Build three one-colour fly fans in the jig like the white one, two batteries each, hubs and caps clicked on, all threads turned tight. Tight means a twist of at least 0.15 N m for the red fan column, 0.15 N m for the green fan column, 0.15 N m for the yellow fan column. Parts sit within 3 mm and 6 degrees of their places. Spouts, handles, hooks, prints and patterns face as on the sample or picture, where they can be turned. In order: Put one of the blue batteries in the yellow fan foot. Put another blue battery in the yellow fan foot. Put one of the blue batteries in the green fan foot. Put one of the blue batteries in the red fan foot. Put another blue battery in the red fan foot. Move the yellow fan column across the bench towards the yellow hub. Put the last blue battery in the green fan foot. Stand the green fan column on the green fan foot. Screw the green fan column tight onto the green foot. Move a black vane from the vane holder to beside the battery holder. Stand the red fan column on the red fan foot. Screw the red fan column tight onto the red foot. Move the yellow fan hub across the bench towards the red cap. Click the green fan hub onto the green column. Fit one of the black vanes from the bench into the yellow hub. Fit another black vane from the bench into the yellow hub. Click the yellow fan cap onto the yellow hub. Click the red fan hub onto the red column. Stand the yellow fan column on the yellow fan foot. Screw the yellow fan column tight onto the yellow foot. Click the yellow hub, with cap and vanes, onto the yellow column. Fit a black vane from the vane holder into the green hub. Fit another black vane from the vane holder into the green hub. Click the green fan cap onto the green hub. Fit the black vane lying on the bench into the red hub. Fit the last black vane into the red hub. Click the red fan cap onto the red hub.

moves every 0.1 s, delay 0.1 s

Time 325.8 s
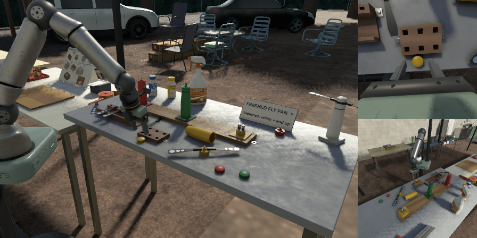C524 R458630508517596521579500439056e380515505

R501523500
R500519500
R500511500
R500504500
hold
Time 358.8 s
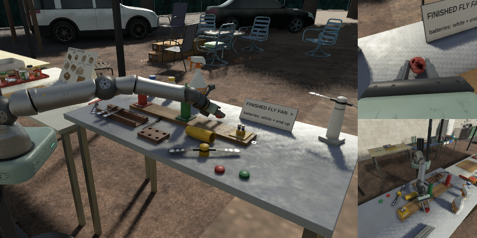C524 R550631561566558547558500418038e423583518

R489449487
R489448485
R488449487
R486450488
R480452492499498501500
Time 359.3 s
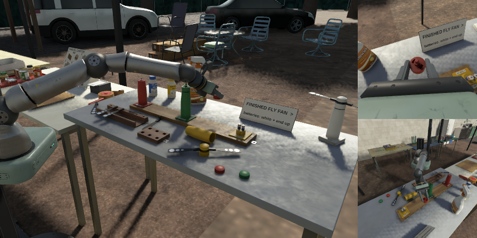C524 R544604554566558547558500418038e415560520

R473456498497495502500
R463467509496491503500e476469507
R456480519496487504500e474471509
R452493527496485504500e474474509
R452501530496484503500e476478508
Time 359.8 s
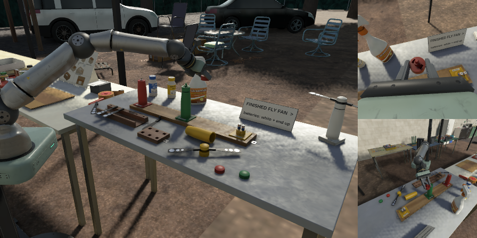C524 R527583556558563552568498426038e403541522

R452506532497483503500e478482507
R451506532498483503500e480484505
R452505532499483503500e480485504
R452505532499483502500e482487503
R452505531500483501500e483488502
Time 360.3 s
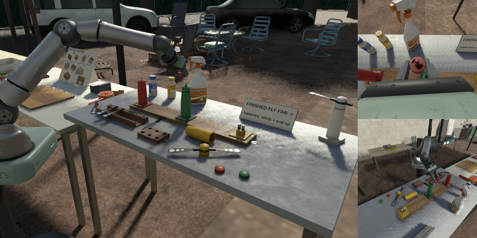C524 R500585573537568563587499451038e390531525

R451505531501483501500e483489502
R451504531502483501500e485490501
R452504531503483501500e487491501
R452504531504483500500e488492501
R452503531505484499500e488493501
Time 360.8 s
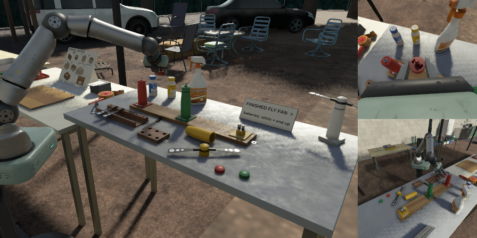C524 R474588590514567573598501481038e381525526

R453503530505484499500
R456504528505485499500
R468510520504490500500
R482514511503494500500
R493510504
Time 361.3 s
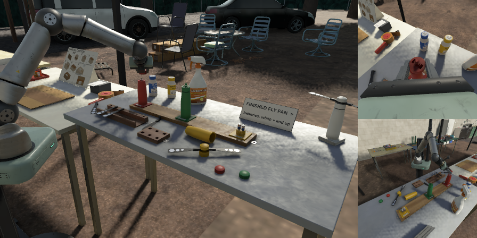C524 R450591605494560580600500508038e376522527

hold
R500500500
hold
hold
hold
R501504500
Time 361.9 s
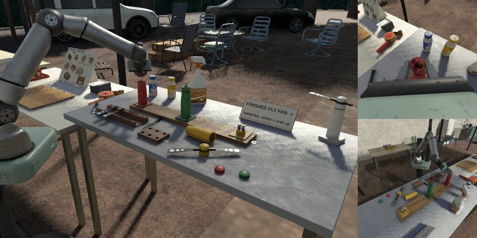C524 R448593606492559581600500510038e376522527

R501509501500499501500
R501510501
R500508500
R499505500
R500502500
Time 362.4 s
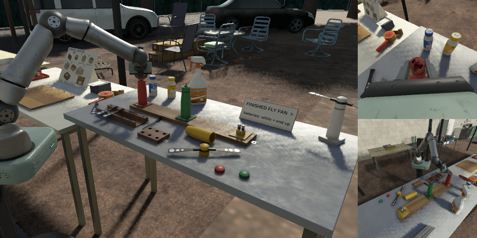C524 R448597606491559581599500511038e378524528

hold
hold
hold
R500506500499500500490
R500512500
R500516500498500499500
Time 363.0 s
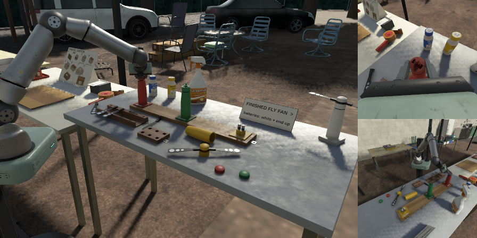C524 R448598606491559580599500511038e378524528

R500521499495500500500e501507509
R500522499
hold
hold
R500514499497501500500
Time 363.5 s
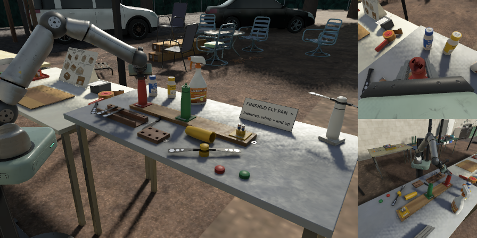C524 R448599606491558581599500511038e378525529

R500506500498500501500
R500501500499500501500
R500498499
R500497499
hold
hold
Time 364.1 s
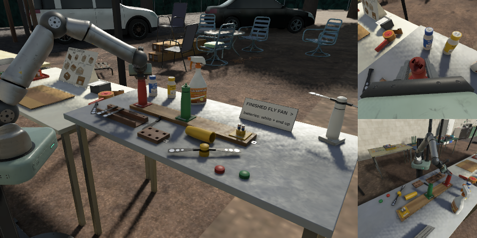C524 R448599606491559580599500511038e378525529

R500497499500500500520
hold
hold
hold
R500492500
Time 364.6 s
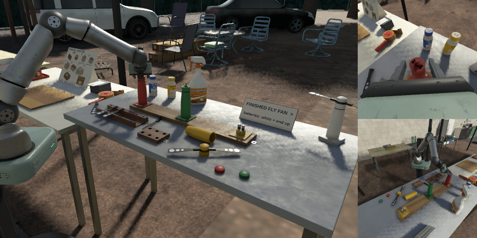C524 R448598606492559581599500511058e378524528

R500477500
R505476489498499497500
R514491471494498492500
R522506458491497488500e500496494
R525515453490496486500e502498496
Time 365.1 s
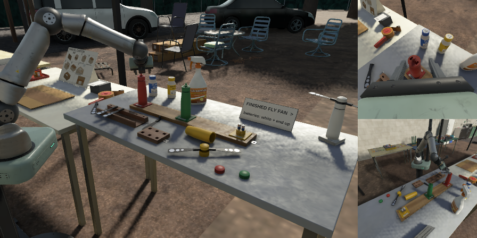C524 R453591598495564577599492513058e376521525

R525519452489496486500e505500495
R526519450489496486500e506501494
R526518451489495486500
R527518451488495486500
R528518452488495487500
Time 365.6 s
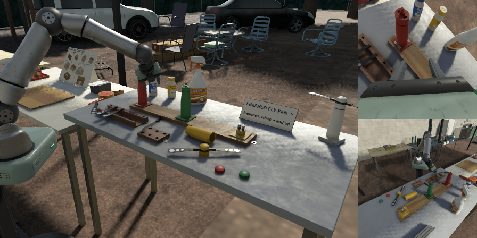C524 R467600571508578563592470525058e379521522

R531517454488495487500
R534517457488495488500
R537517459488495488500e519514503
R539517460488494489500
R540516462488494489500
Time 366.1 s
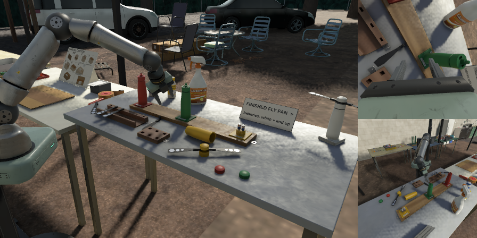C524 R485610547522586546580457542058e387525521

R541516461487495489500
R540515462487495489500
R540515463487495490500
R540515462487495490500
R536514467489495491500e521523497
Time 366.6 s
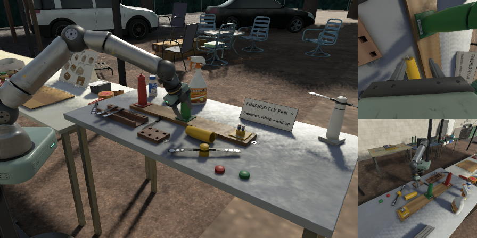C524 R508618526535589527566455561058e400536519

R528511474491496494500
R517506484494498496500
R507502493
hold
hold
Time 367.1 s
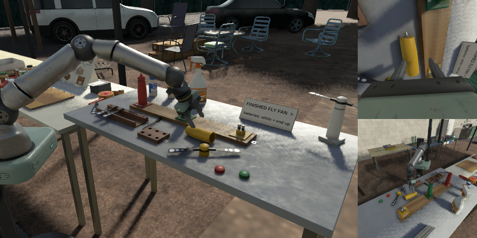C524 R518622516542589519559458569058e408545517

hold
R500500500
R500502500
R500510500499500500500
R499520500499500499500
R500523500
R500521500
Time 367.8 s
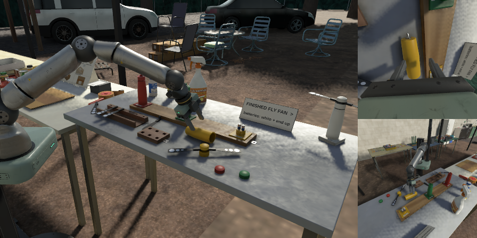C524 R518627516542589518559458569058e408546518

R500520500
R500518500
R500510500
hold
hold
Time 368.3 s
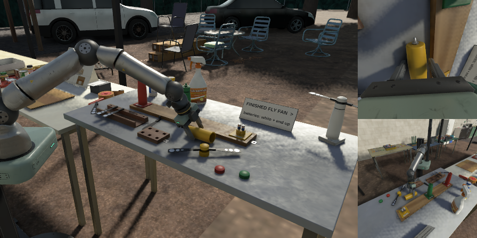C524 R518636516542589518559458569058e411549518

R500500500500500500475
hold
hold
hold
R500497500
R501485500501501500500
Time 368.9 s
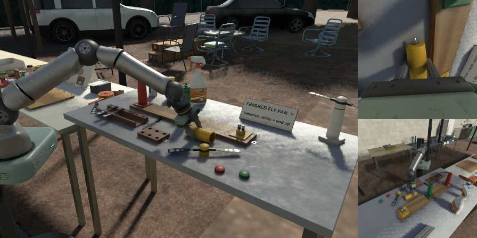C524 R518636516543589518558458569044e411549518

R503472500502503499500
R508474500505508497500
R512484500509513496500
R515488499511515496500
R515487499511515496500e501500499
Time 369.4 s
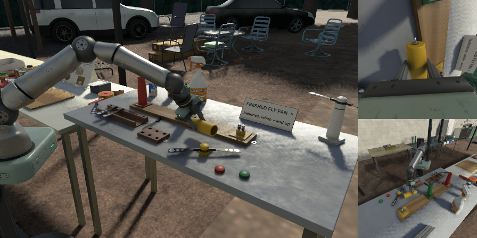C524 R521626516548586520565451558044e409546517

R514488499512514496500e501501499
R514489499512514496500e501500497
R515488498512514496500
R515488500513513496500
R514489500513513496500
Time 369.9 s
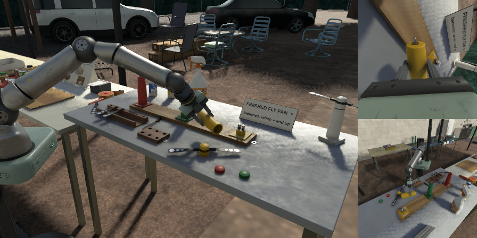C524 R529620516559577523572436526044e410546515

R514488499514513496500
R514488499514512496500
R514488499514512497500
R514488500515511497500
R514488499515511497500
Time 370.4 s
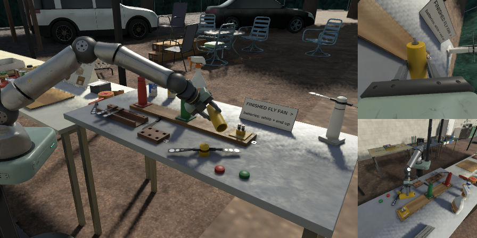C524 R537613515570566526570429491044e411546512

R514488498515511497500
R513488500515510497500
R514488499516510497500
R514487499517509497500e504504494
R514488499516509497500e505504494
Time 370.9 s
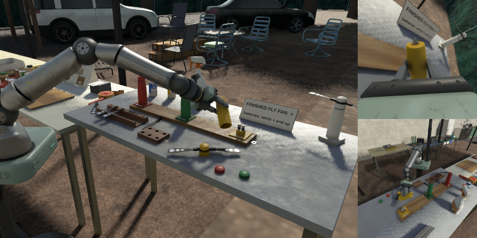C524 R545607515579554529561434457044e413546507

R514488500516508497500e505504492
R513489499517508497500e505504491
R513490499517507498500e506506492
R513490499517507498500
R514492499518507497500
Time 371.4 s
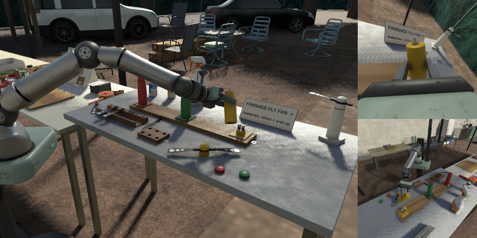C524 R552601514586541531550450429044e416549503

R514495499518506497500
R514497499518505498500
R513497499518505498500
R513498499518505497500
R513498499518504497500
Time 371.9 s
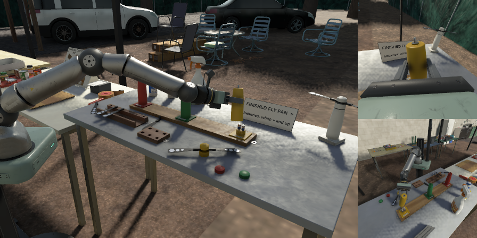C524 R560598514591526533539476411044e420555499

R512499498517503498500
R509505499513502499500
R505512500507501499500
R502509500503501499500
R501503500
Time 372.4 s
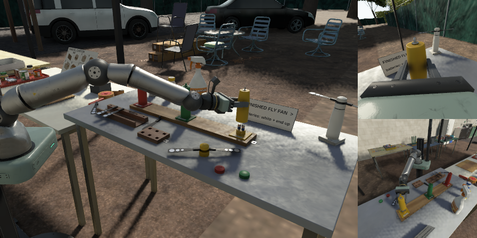C524 R565600513593515533534499406044e424564496

R500500501
hold
R499501500
R497508499501499498500
R495516499502499496500
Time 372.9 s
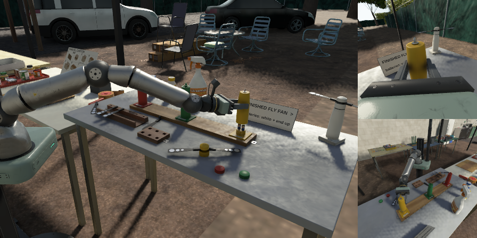C524 R565601513593513533533500406044e425564496

R494519498502500495500
R495516498502501494500e502510508
R496511498502500495500
R498508499501500497500
R500503499
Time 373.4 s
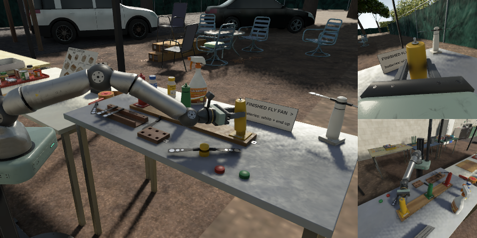C524 R563610512594504533533500406044e425568498

R502502501
R504502502500500501500
R504502502499500502500
R504503502498500504500
R504504502498500506500
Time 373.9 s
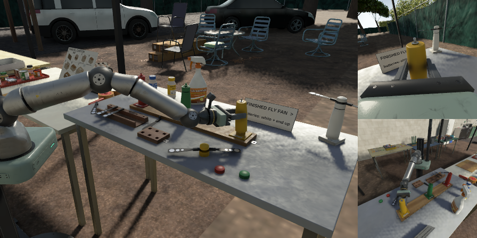C524 R564611513594506533533500406044e426571498

R503506501498500506500
R502506500499500506500
R501504500499500504500
hold
hold
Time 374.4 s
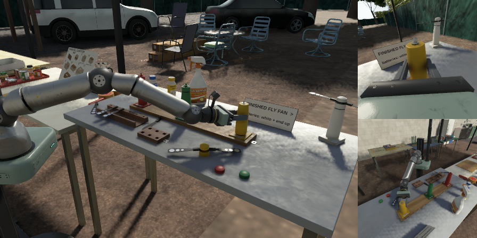C524 R565613514593516533533500406044e427571497

hold
hold
R499500500500500500510
R499500500500500500506
hold
hold
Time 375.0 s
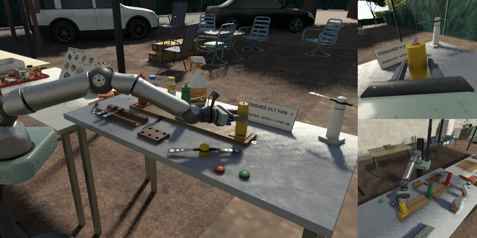C524 R565613514593516533533500406050e426571497

R500496500
R501488500
R501483499
R500484499
R500489498
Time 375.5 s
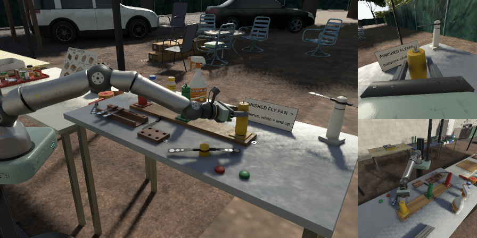C524 R566608513593516533533500406050e426569496

R502495496
R507500497
R513501502
R519501504
R521501504500500500500
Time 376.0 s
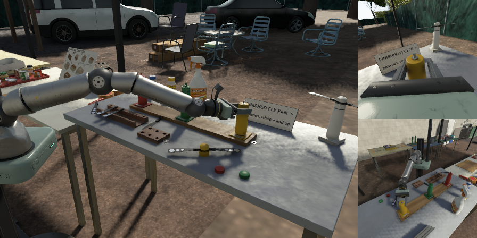C524 R569606514593516533534500406050e427571494

R514500506
R504500510
R494500509
R486500502
R481499496
